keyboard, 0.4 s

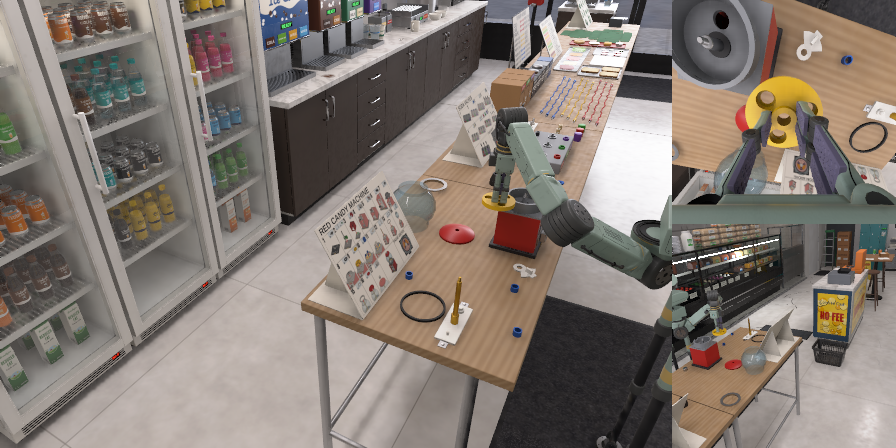R 491 763 1373, 0 100 0, -27 0 -96, 30. Base. Camera 998, -2 53 85, 100 3 0

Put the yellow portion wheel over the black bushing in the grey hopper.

> d70 r20 w37 x10
